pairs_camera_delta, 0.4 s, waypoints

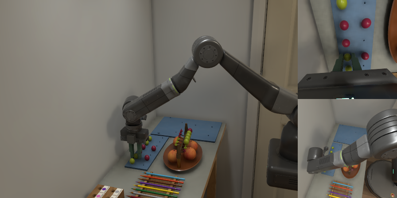R -55 240 1342, 4 94 34, 94 8 -34, 22. Camera 703, -5 -94 -34

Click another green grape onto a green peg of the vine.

position x=+0 y=-10 z=-4 grip=-22
